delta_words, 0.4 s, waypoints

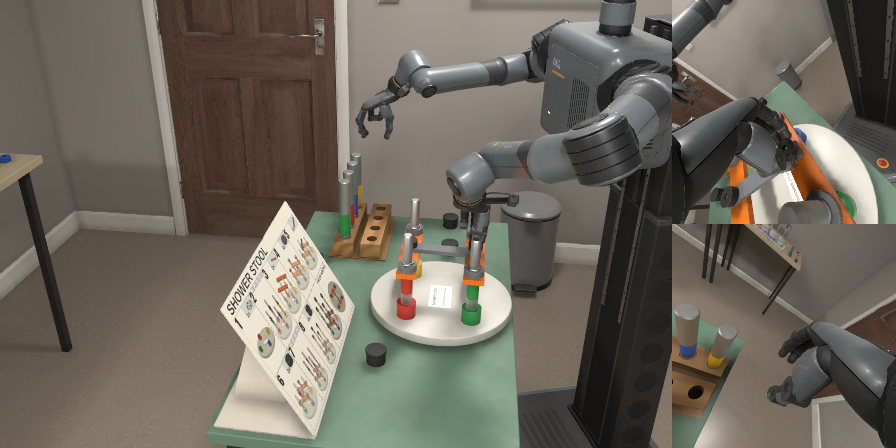R 95 682 1870, 0 100 1, -93 0 38, 49, tips 17 14 124, 26 79 124, 6 80 125, -13 41 67. L 288 737 1325, 0 100 0, -29 0 -96, 25, tips 17 -26 124, 25 -67 125, 6 -67 125, -13 -40 66. Base. Camera 916, -1 46 89, 100 3 0

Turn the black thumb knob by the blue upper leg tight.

R right 0 close 1t500500500i500500500m500500500r500500500 L left 2 down 1 cw 37 close 18t504460481i498521492m500521490r500500496 B500500500
